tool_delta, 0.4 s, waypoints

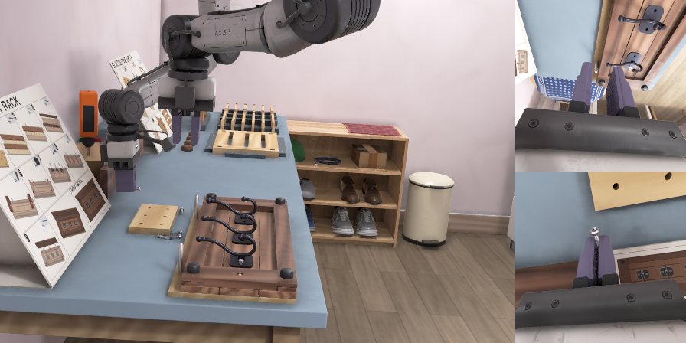R -260 409 1376, 7 100 -3, 2 -3 -100, 3. L -112 243 1147, 0 100 0, 100 0 -1, 21. Base. Camera 462, 2 25 97, 100 -6 0

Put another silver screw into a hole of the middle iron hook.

R556547468482543533497 L512502502507505500500 B500500500
